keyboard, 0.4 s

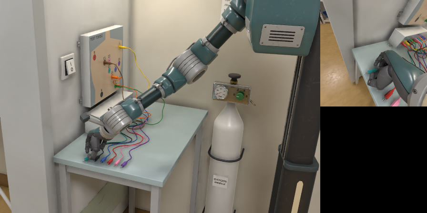R -229 644 1159, -32 94 -13, -36 0 93, 13, tips 17 27 107, 17 67 108, 6 43 74, -10 40 66, -21 39 59. Base. Camera 656, 2 36 93, 100 -4 0

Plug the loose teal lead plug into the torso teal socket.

> f8 e1
